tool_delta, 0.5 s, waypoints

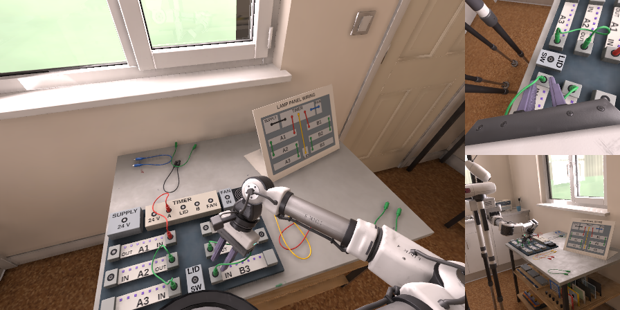R -32 585 208, -42 79 -45, -72 1 69, 26. Base. Camera 669, 0 69 72, 100 0 0

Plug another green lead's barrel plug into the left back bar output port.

R570505387498502497500 B500500500
